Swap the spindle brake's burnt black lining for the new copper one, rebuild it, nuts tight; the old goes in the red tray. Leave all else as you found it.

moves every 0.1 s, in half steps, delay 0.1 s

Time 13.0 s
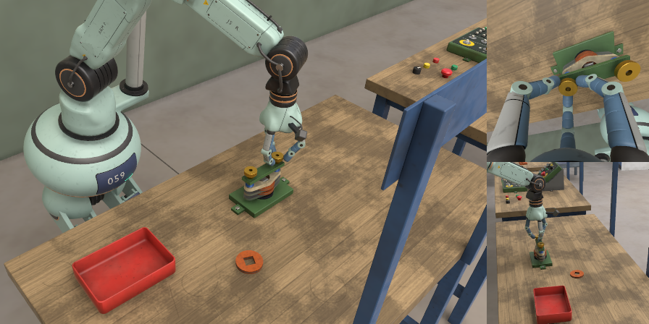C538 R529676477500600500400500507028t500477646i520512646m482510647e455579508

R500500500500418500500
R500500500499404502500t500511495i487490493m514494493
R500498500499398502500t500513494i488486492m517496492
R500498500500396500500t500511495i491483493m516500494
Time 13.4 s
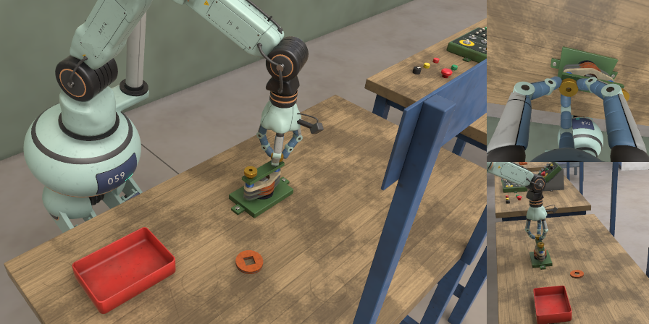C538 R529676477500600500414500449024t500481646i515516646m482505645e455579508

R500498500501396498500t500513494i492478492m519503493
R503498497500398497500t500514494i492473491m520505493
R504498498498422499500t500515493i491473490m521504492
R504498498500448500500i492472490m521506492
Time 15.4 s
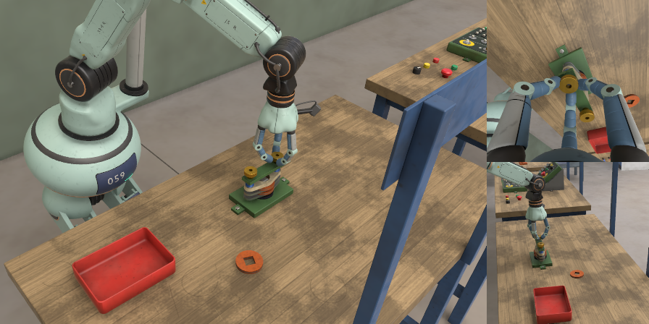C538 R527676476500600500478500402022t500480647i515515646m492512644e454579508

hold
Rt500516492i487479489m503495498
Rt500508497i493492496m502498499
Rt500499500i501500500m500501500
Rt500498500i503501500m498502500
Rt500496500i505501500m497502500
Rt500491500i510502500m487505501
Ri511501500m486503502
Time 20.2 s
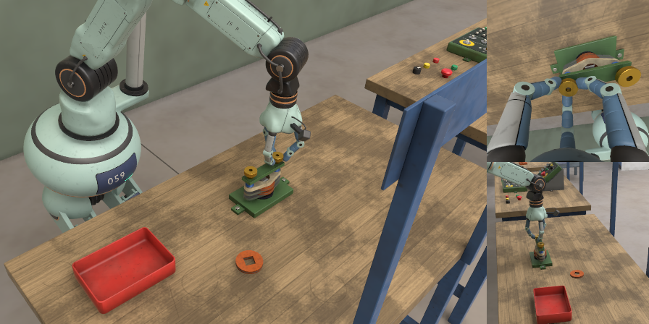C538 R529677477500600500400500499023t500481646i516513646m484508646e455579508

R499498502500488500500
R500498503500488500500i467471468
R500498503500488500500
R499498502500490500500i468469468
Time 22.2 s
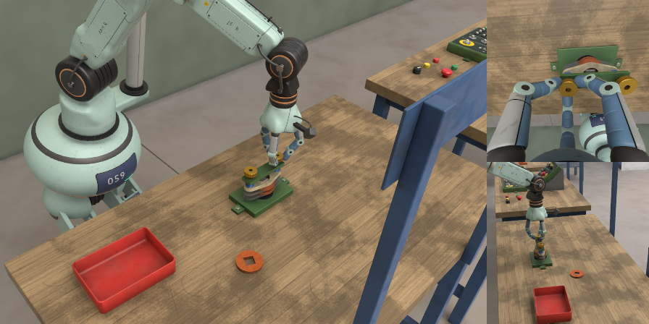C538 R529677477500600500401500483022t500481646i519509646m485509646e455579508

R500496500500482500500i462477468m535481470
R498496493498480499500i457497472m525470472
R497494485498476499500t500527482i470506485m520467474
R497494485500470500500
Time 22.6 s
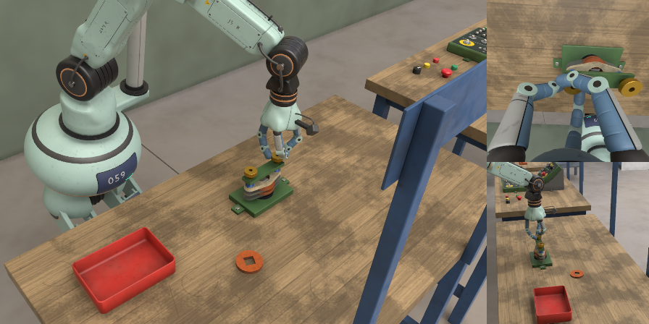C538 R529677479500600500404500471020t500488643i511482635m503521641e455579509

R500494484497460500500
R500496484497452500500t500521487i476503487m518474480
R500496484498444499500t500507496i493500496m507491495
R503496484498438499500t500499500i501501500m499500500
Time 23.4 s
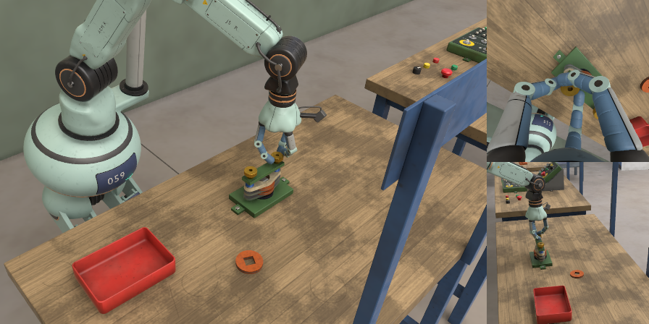C538 R528676477500600500452500412026t500481646i513483636m499523642e454579508

Rt500486500i515531510
Rt500496501i512527506m488496502
R500500500500506500500t500502501i503513503m495495502
R500500500500538500500i498502501
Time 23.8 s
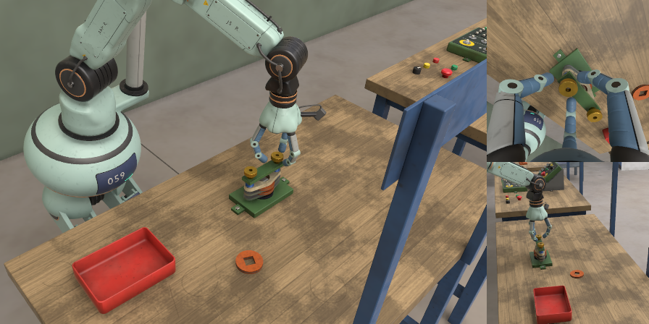C538 R529676477500600500458500409049t500466645i529513646m476520645e455579508

R500500500500570500500m499497501
R500500500500584500500m500498500
R500500500502586501500
R500500500502588501500
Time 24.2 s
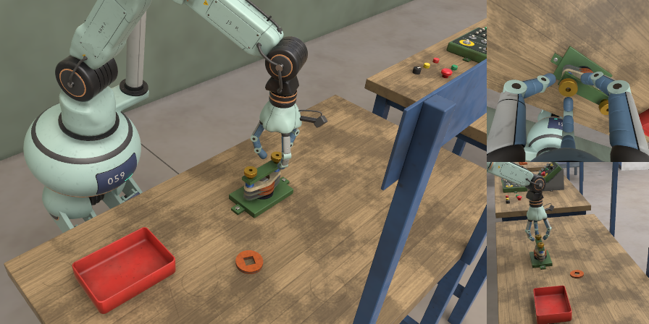C538 R529676477500600500424500435046t500470646i527516647m473516647e455579508

R500500500500588500500t500505500i495497500m504497500
R499500502500586500500
R499498502500580500500t500505500i495497500m504497500
R500500500500552500500t500505500i495497500m505498500
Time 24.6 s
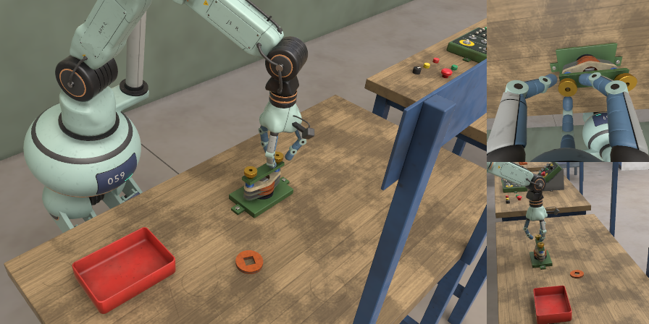C538 R529676477500600500400500496039t500473646i524514647m476514647e455579508

Rt500505500i495497500m505498500
Rt500505500i495497500m505498500
R500500500500500500500t500499500i495497500m504497500
Ri499500500m504497500
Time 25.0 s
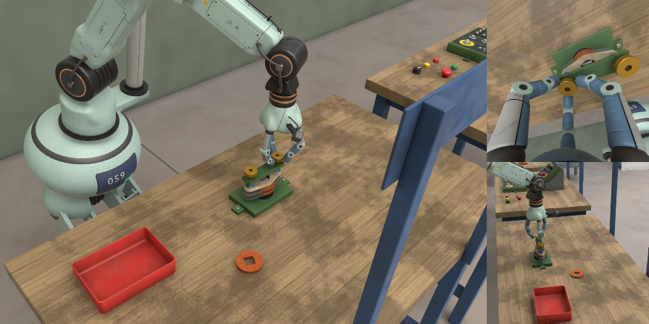C538 R529676477500600500402500519029t500478647i519511647m481511647e455579508

R500500500500498500500m505497500
R502500501500484500500t500505499i494497497m504498498
R502500501500468500500t500510497i488493494m509495495
R500500500500448500500t500509497
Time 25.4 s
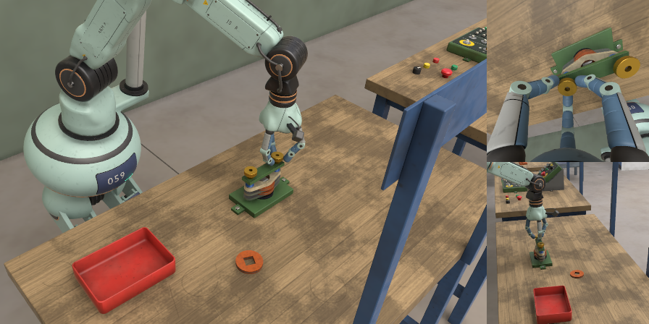C538 R529676477500600500401500514027t500477647i519511648m483509647e455579508

R500500500500432500500t500509496i487491493m511495494
R500500500500416500500t500510496i486489493m513494494
R500498500498402499500i485488492m514494493
R500498500498396499500t500511495i484488491
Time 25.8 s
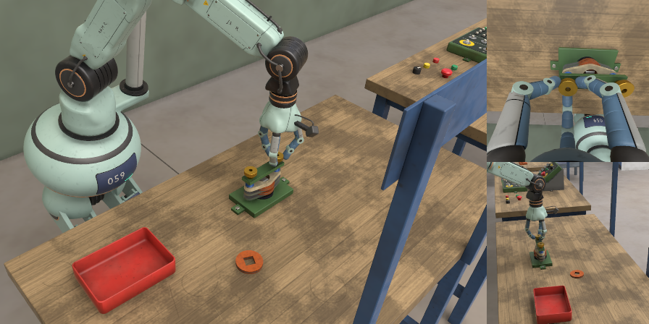C538 R529676477500600500406500466025t500479646i517512647m484509646e455579508

R502498501500396500500t500512495i482487490m516493492
R502498501500398500500t500514494i480486488m518492490
R502498501500398500500i479485487m519491489
R502498501500398500500
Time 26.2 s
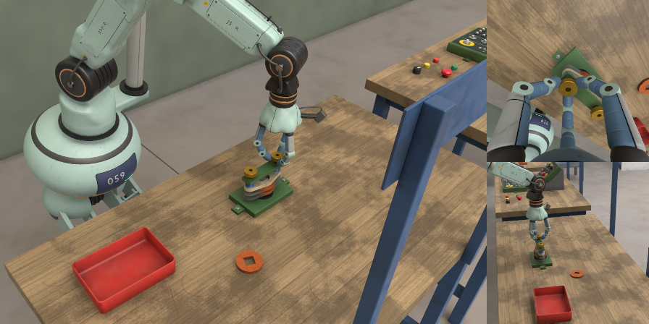C538 R528676477500600500458500409024t500480646i517512647m484509646e455579508

R502498501500398500500i480484488
R500498503498396499500
R500498503498396499500
R500498503500396500500i481484488m520492489
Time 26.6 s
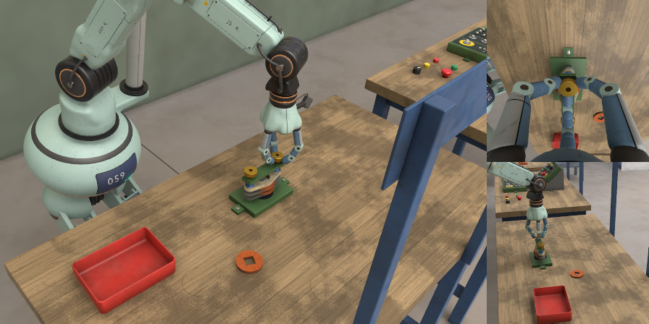C538 R528676476500600500533500406024t500480646i517512647m484509646e455579508

R502498504500396500500
R502498504500398500500
R499498504500396500500i480483487m519493490
R499500504500396500500
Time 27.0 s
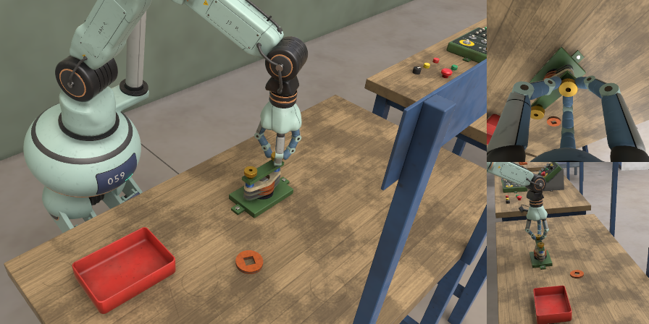C538 R529676476500600500590500456024t500480646i517512647m483510646e455579508

R499498504500398500500
R499498504500398500500i481485488m520491490
R497500503500396500500
R497498503497396500500
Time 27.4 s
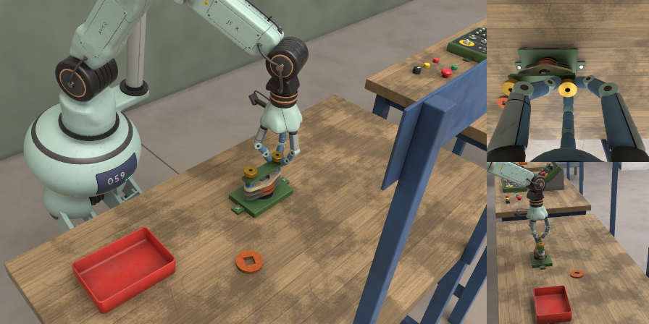C538 R529676477500600500595500531024t500480646i517510647m484510646e455579508

R497498503497396500500i480487488m521491489
R497498503500396500500
R499500502500396500500
R499500502500398500500
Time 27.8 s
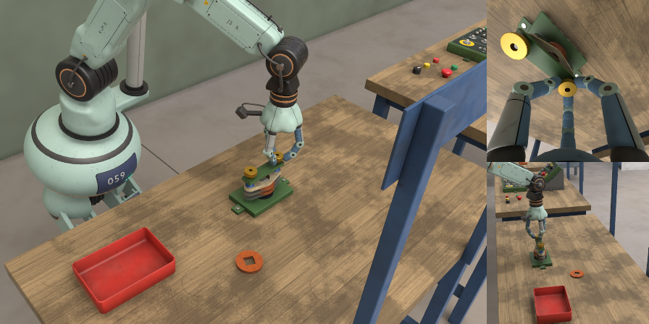C538 R529676477500600500545500589024t500479646i517510647m484510646e455579508

R497498503500396500500
R497498500500398500500
R497500500498398499500t500511495i484491491m515493492
R497500500498398499500t500504499i494497498m505498498
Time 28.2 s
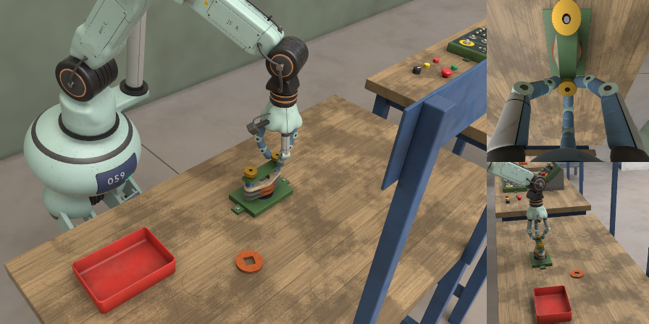C538 R529676477500600500469500595024t500479646i517510647m484510646e455579508

R499498502499412502500t500499500i501500500m499501500
R500500500499484502500t500497500i503501500m498502500
R500500500500564500500t500496500i504502500m497503500
R500500500501602498500
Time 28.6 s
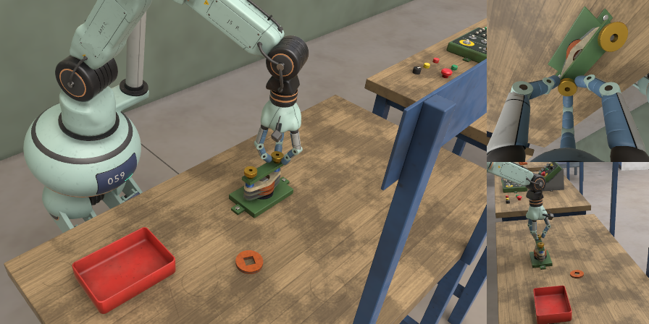C538 R529676477500600500427500569028t500477647i519511647m482511647e455579508

R500500500501610498500t500499500i503502500m497502500
R500500500502610501500
R500500500502610501500m498500500
R500500500502608501500
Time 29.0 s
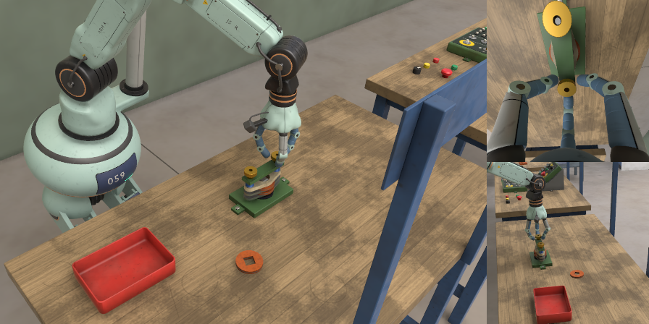C538 R529676477500600500499500600035t500474647i522513647m479513647e455579508

R500500500500610500500
R500500500500610500500
R500500500502608501500
R500500500502610501500
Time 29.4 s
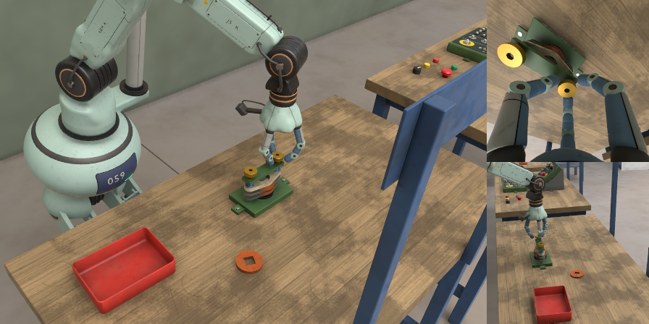C538 R529676477500600500572500570035t500475647i523513647m478513647e455579508

R500500500500608500500
R500500500500610500500
R500500500501610498500
R500500500501608498500
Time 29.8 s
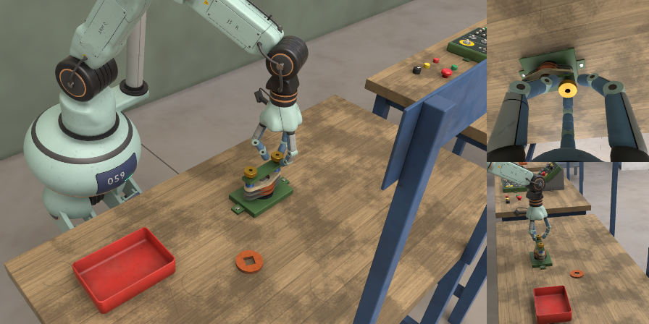C538 R529676477500600500600500493035t500475647i523513647m478513647e455579508

R500500500502610501500
R500500500502608501500
R500500500500608500500
R500500500500610500500
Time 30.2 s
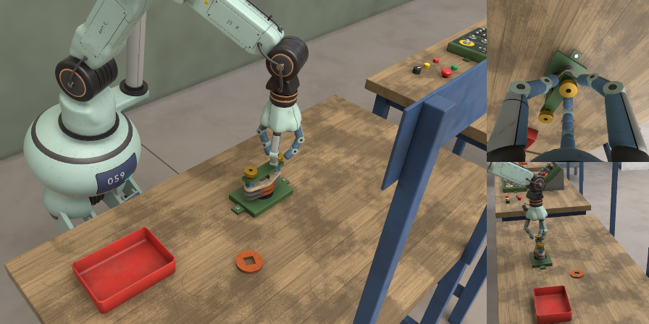C538 R529676477500600500563500423035t500475647i523513647m478513647e455579508

R500500500500608500500
R500500500500608500500
R500500500501610498500
R500500500501610498500
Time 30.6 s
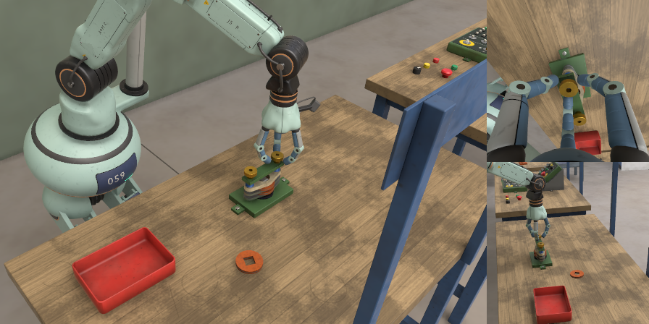C538 R529676477500600500486499401035t500475647i523513647m478513647e455579508

R500500500502610501500t500505500i494497500m504497500
R500500500502606501500
R500500500500600500500t500505500i494497499m505497500
R497500500500564500500t500505500i498499499m505497500
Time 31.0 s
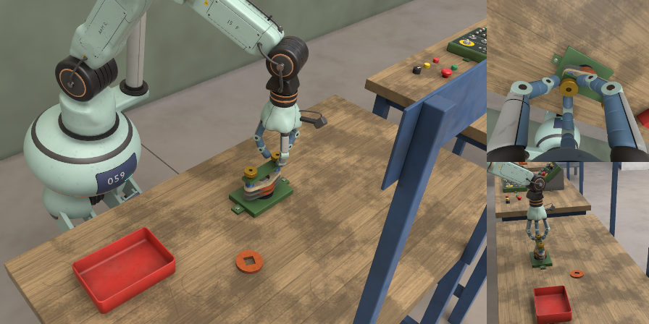C538 R529676477500600500418500443029t500478647i520511648m480511647e455579508

R499500502500522500500t500503498i493497497m504498498
R500500500t500509496i486493494m510494495
Rt500512494i483491492m512493493
R500498500500492500500t500511495m511493494
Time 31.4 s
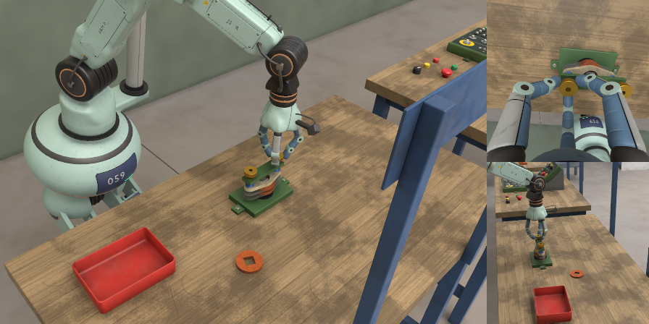C538 R529676477500600500405500469026t500479647i519510647m483510647e455579508

R500498500500454500500t500510496i486492493m510494495
R500498500500414500500i487492494
R499498502500396500500t500509496i488491494m509495495
R499498502498392499500t500510496i487490493m511495495
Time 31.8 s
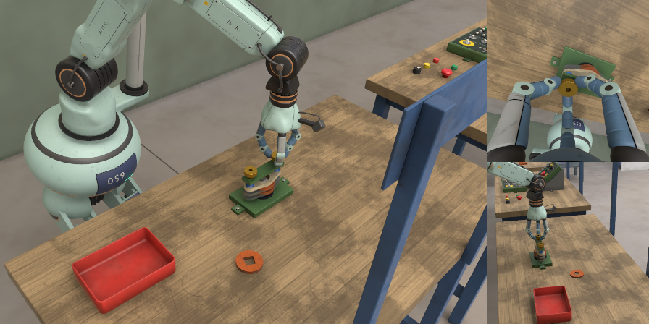C538 R529676477500600500421500439025t500480646i518511647m483509646e455579508

R500498500498390499500t500511495i486489492m512494494
R500498500500392500500i485489491m513493493
R500498500500390500500t500511495i485489492
R500498503500390500500
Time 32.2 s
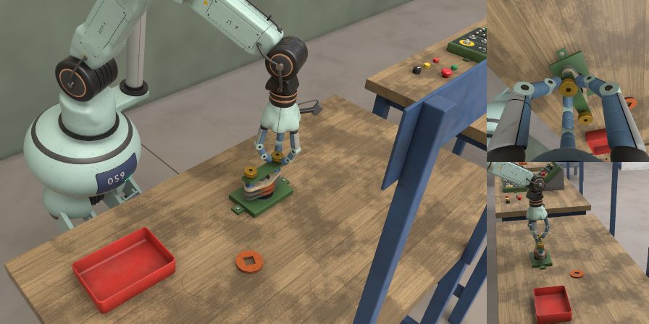C538 R529676477500600500490500400024t500480646i518510647m483510646e455579508

R500498503500390500500
R500498503500390500500
R500498503498390499500
R500498503498390499500
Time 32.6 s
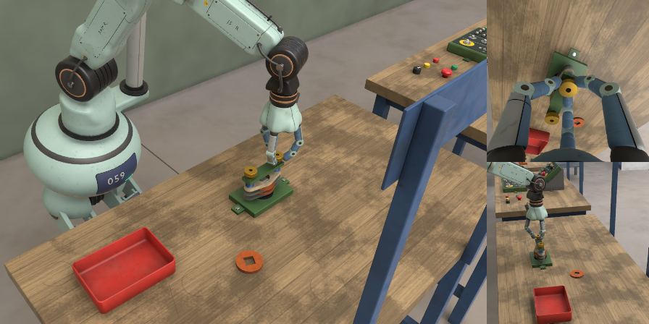C538 R529676477500600500567500426024t500480646i518511647m483510646e455579508

R500498503500392500500
R500498503500390500500i487488493
R499498502500390500500
R499498502500392500500
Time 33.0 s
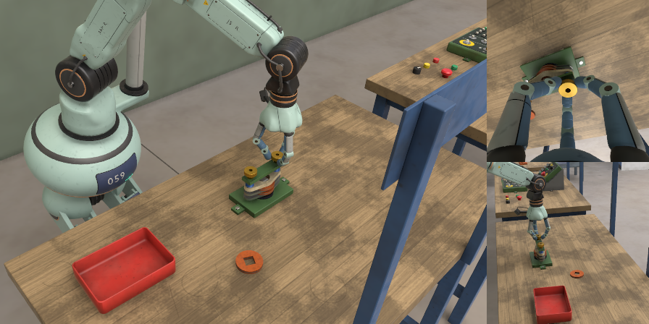C538 R529676477500600500600500499024t500480646i517511647m482509646e455579508

R500498503498392499500
R499498502498390499500i488488492m515494493
R497498503499390502500
R499498502499390502500
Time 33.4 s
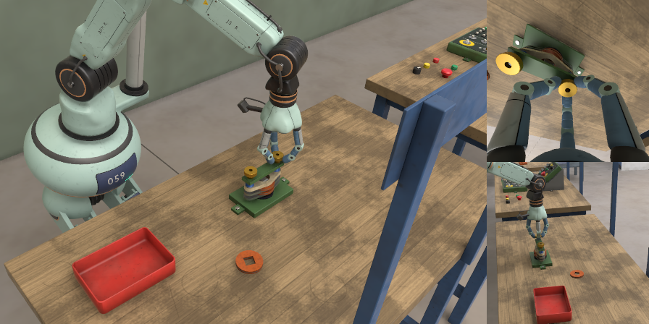C538 R529676477501600500569499572024t500480646i517510647m482509646e454579508

R499498502500390500500
R497498503498390499500
R499498502498390499500
R499498502500390500500t500509497i490492495m510496496
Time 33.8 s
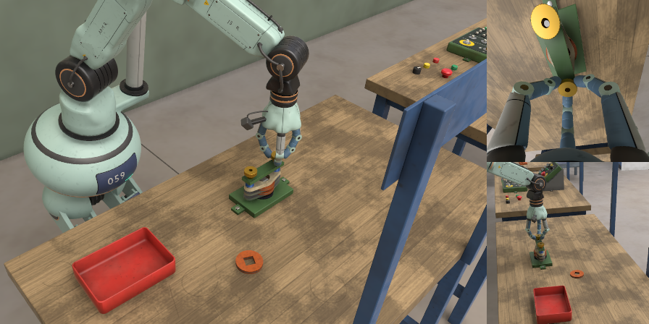C538 R529676477500600500493500600024t500479646i518509647m483509646e455579508

R497498500500392500500t500503499i496498499m503499499
R497498500498406499500t500499500i500501500m499501500
R499500502500482500500t500497500i502502500m497502500
R500500500500564500500t500497499i504502499m497502499
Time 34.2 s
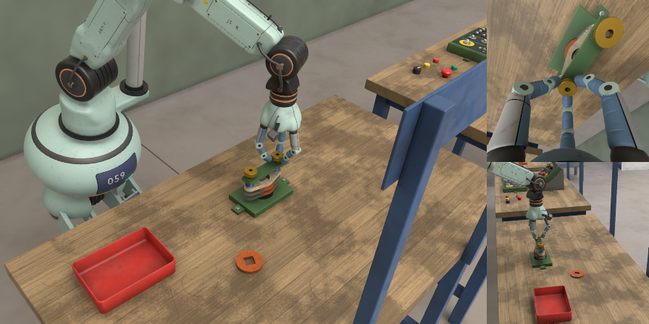C538 R529676477500600500425500566026t500478647i519510647m482509647e454579508

R500500500500602500500m497502500
R500500500502610501500i503502500
R500500500502608501500
R500500500500610500500i500501500m499501500
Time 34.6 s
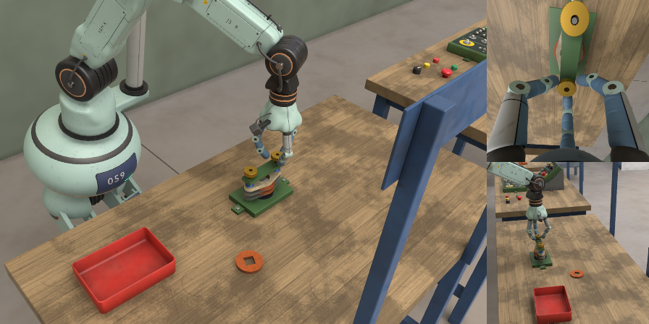C538 R529676477500600500478500598033t500475646i522512647m479511646e455579508

R500500500500610500500t500500501
R500500500502608501500
R501500498502610501500
R501500498500608500500
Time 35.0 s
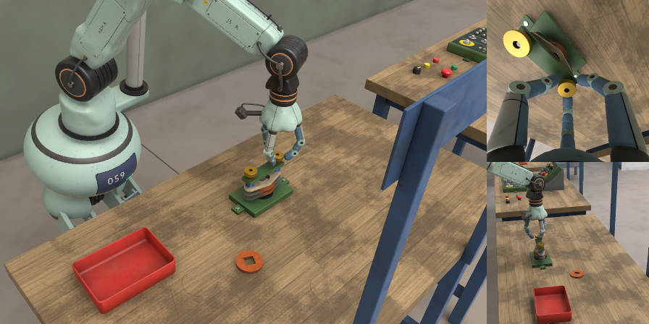C538 R529676477500600500557500582035t500475647i522512647m478512646e455579508

R500500500500610500500
R499500502501610498500
R500500500501610498500
R498500499502608501500
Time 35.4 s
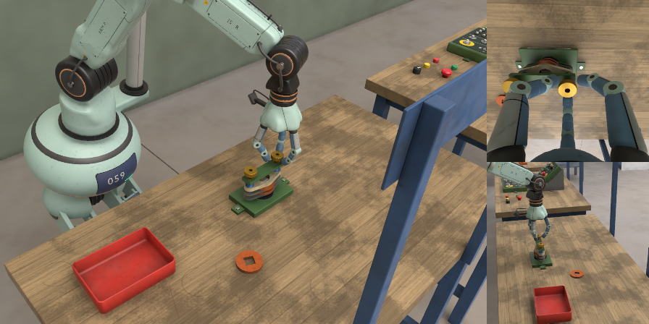C538 R529676477500600500599500514035t500475647i522513647m478512646e454579508

R500500500502608501500
R500500500500610500500
R500500500500610500500
R500500500502608501500
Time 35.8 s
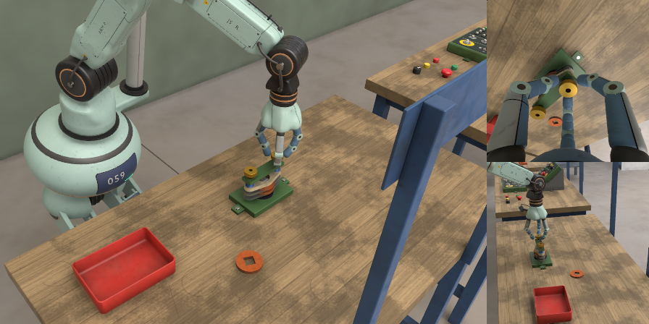C538 R529676477500600500578500437035t500475647i522513647m478512646e455579508

R500500500503608500500
R500500500500608500500
R500500500500608500500
R500500500500608500500
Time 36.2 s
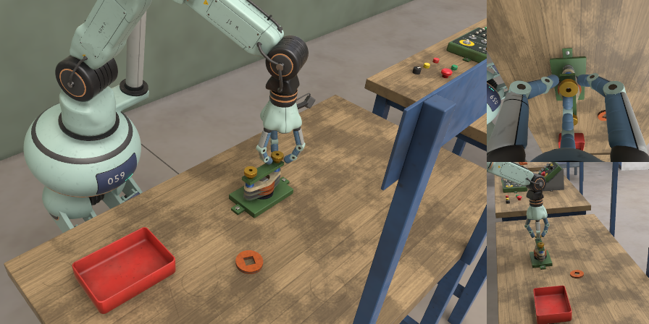C538 R529676477500600500506500400035t500475647i522513647m478512646e455579508

R501500498500610500500
R500500500500610500500t500506500i495498500m504498501
R500500500500608500500
R500500500500602500500t500506500i495497500m504498500
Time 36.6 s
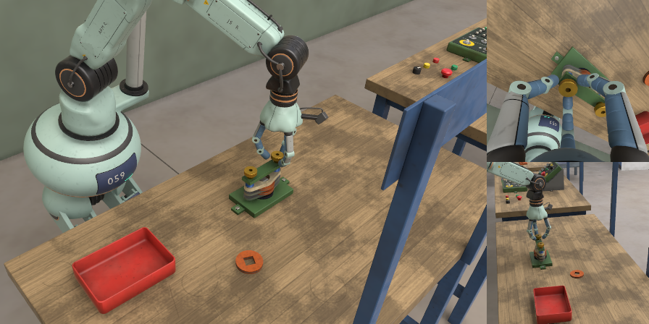C538 R529676477500600500431500428033t500476647i521512647m479512646e455579508

R500500500500562500500t500501500i499499500m505497500
R500500500500522500500t500504498i496498498m504498498
Rt500508497i491495496m509495496
Rt500512495i486493493m512492493
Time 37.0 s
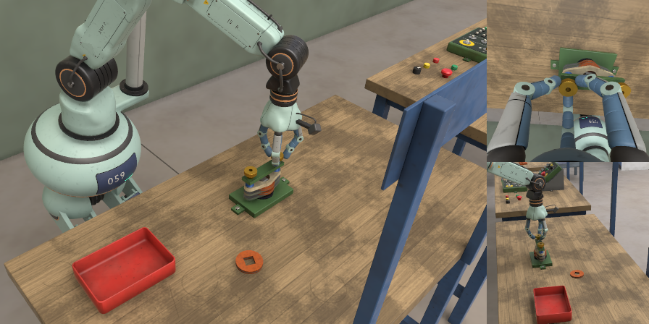C538 R529676477500600500405500468027t500479648i520511647m482511648e455579508

R498500499500492500500t500510496i488494495m510494495
R498500499500454500500t500509496
R500498500500412500500
R500498500500394500500t500510496i489493495m512494495
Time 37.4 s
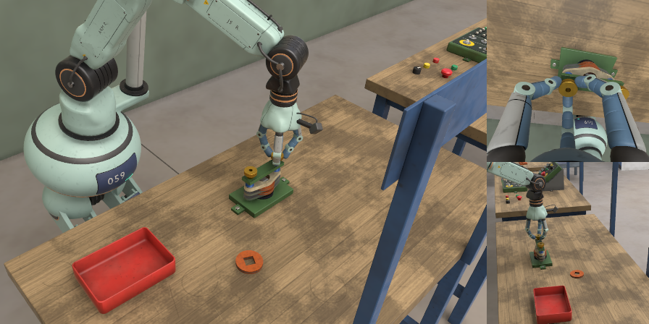C538 R529676477500600500411500455025t500480647i518511647m482509647e455579508

R500500500500392500500t500511496i488491494m513494494
R498500499500392500500t500512495i487490493m515493493
R498498499500392500500
R500498500498390499500
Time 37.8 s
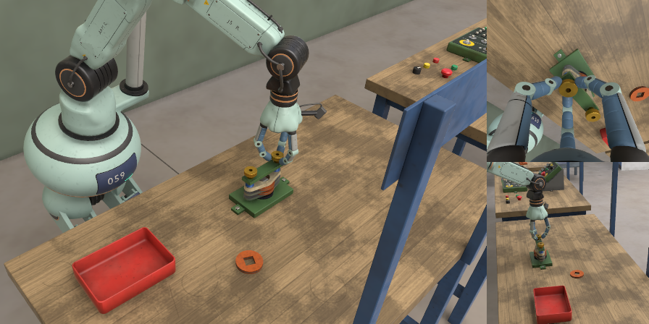C538 R529676477500600500471500404024t500481647i517511647m482509647e455579508

R500500500498390499500
R500500500500392500500
R500498500500390500500
R500498500500390500500
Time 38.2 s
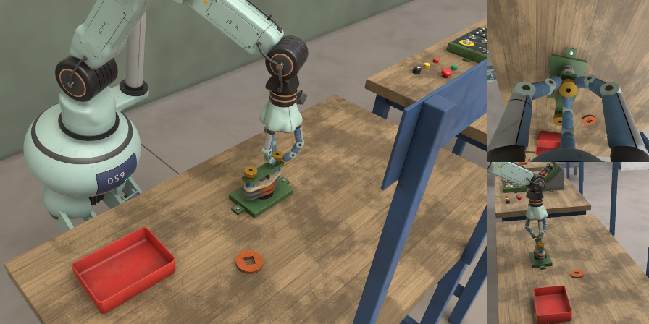C538 R529676477500600500551500414024t500481647i517511646m482510647e455579508

R500500500498390499500
R500500500498392499500
R500498500500390500500
R502498501500390500500
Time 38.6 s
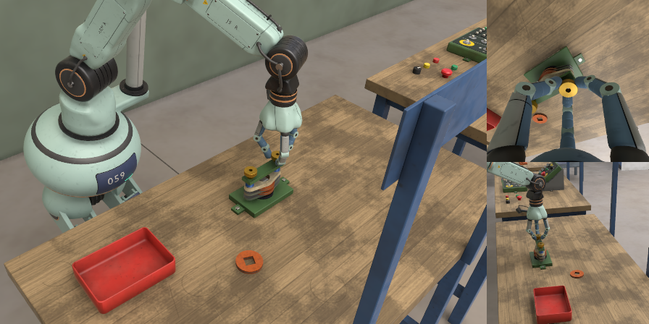C538 R529676477500600500598500478024t500481647i517511646m482510647e454579508

R502500501498390499500
R499500502498392499500i488490493m516494492
R499498502500392500500
R502498501499392502500
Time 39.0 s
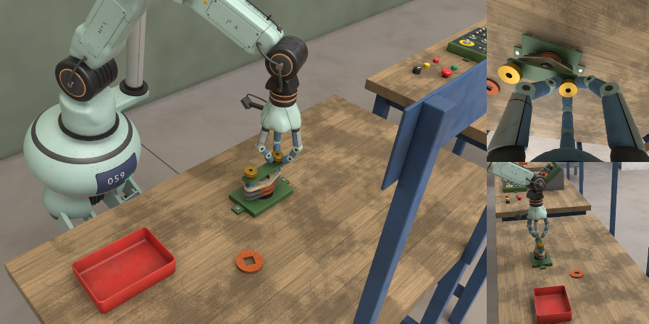C538 R529676477500600500582500558024t500481647i517511646m482510647e454579508

R500500503498390499500
R499500502498390499500
R499498502500390500500
R499498502500392500500
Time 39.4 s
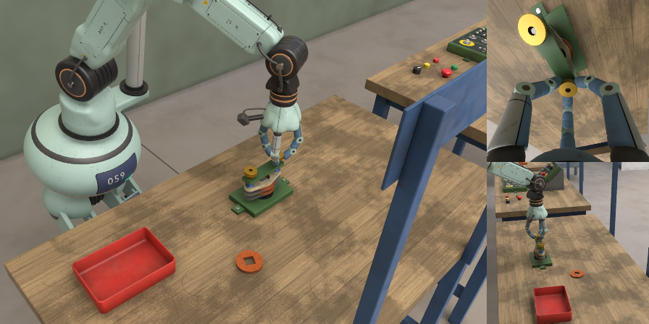C538 R529676476500600500513500599024t500481647i517510646m482510647e455579508

R499500502500392500500t500509496i491493495m511496495
R499498502498392499500t500503499i497497499m504498499
R499498502498404499500t500499500i501501500m499501500
R499500502500482500500t500497500i503502500m497502500
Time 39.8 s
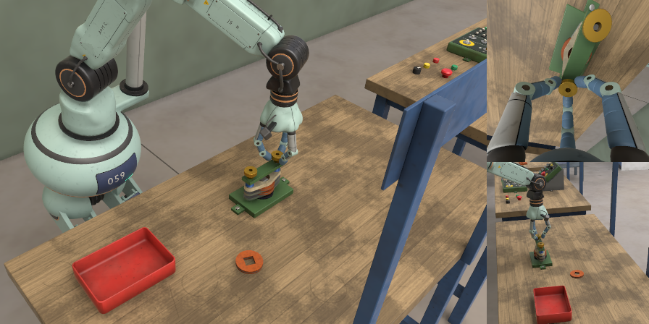C538 R529675477500600500436500577025t500480647i518510647m482510647e455579508

R500500500502564501500t500495500i504502500m496503500
R500500500502602501500
R500500500500608500500i501501500m498501500
R500500500500608500500
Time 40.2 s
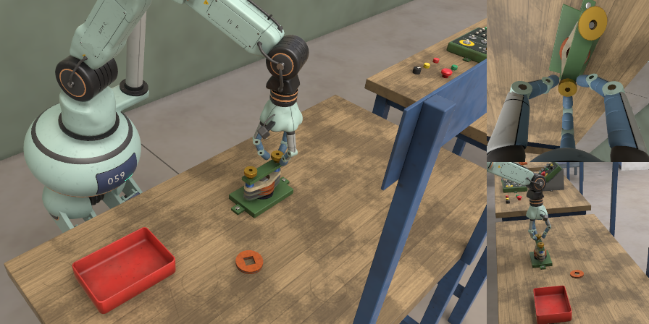C538 R529675477500600500458500591034t500475647i521512647m479512647e455579508

R500500500500610500500
R500500500502608501500t500500499
R500500500502610501500
R500500500500610500500
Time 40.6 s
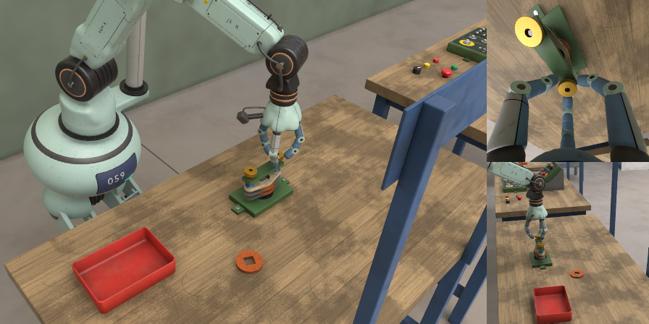C538 R529675477500600500537500593035t500474647i522513647m478512647e455579508

R500500500500608500500
R500500500503608500500
R500500500503610500500i501500500
R500500500500610500500
